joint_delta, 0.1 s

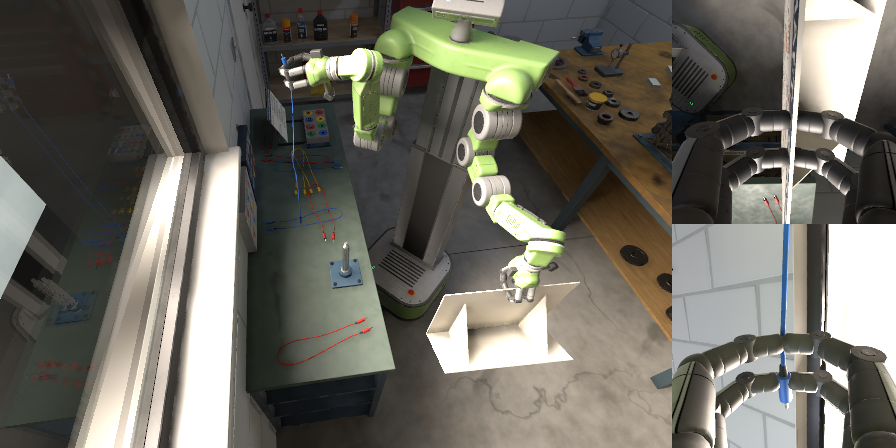R joints -19 18 83 66 44 132 55, 453 -325 704, 30 -92 -25, 95 31 0, 0, tips 18 -6 130, 18 5 130, -18 10 128, -18 -11 128. L joints 46 -18 87 48 111 159 -70, 366 494 240, 0 1 -100, 70 72 1, 0, tips 18 13 129, 18 -2 129, -18 -2 129, -18 13 130. Torso joints 765. Base. Camera 1126 437 1250, -48 -41 -78, -64 77 -1

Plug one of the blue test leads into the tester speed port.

R496505500494497507495500t500519483i500470473m500471477r500530477 L500498501503500500500500t500490493i500518484m500517485r500483491 B500500500
